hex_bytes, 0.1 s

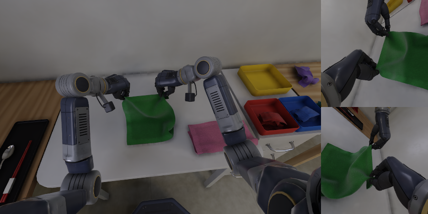R 6 472 445, -14 96 22, -95 -20 23, 0, tips 16 33 123, 22 48 125, 3 46 125, -13 46 122, -28 49 109. L -152 472 430, -1 96 26, -69 19 -70, 0, tips 15 -39 125, 21 -51 126, 3 -50 125, -12 -47 122, -28 -49 110. Base. Head -6 52. Camera 1370, 0 78 62, 100 0 0

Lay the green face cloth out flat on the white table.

8018187F38147F6826FFF8008008008008008008008008008008008008008008007F38087F3800800800FFF800800800800800800800800800800800800800800800800800800800800
